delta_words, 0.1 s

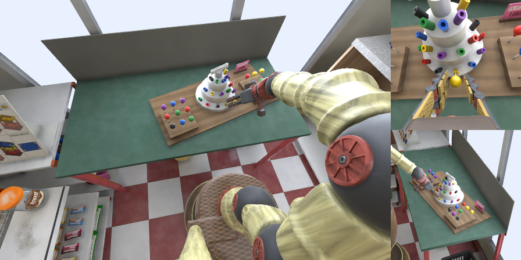R 190 610 483, -28 85 44, 90 8 43, 35. Camera 721, 0 88 47, 100 0 0

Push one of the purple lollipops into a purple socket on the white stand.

R right 15 up 29 near 9 tipright 1
